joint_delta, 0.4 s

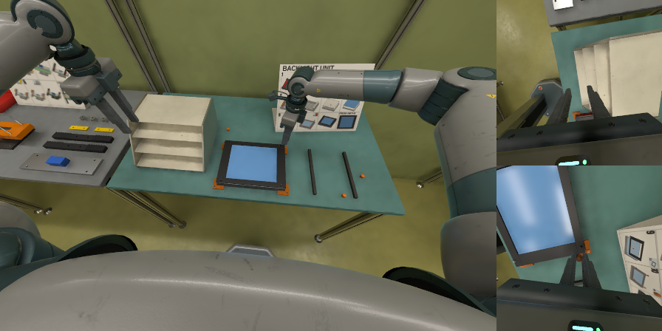R joints 88 26 -101 95 -92 78 0, 621 -105 90, -1 0 -100, 93 -36 -1, 14. L joints 74 70 -55 119 95 -110 -41, 478 420 267, -1 0 -100, 100 0 -1, 40. Torso joints 776. Base. Head 6 57. Camera 126 10 637, 53 5 -84, 10 -100 0

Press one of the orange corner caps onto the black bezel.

R488485492480488486498495 L498501500501499502499500 T501 B500500500 E499499
